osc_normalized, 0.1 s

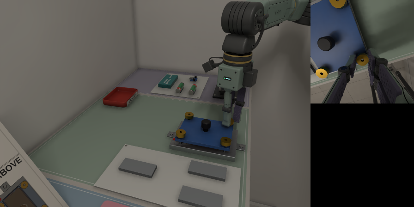R 620 -29 880, 0 0 -100, -51 -86 0, 23. Camera 709 532 1204, 17 -87 -46, -98 -18 -3

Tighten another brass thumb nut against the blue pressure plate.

[0.002, 0.000, 0.000, -0.001, 0.004, -0.111, 1.00]
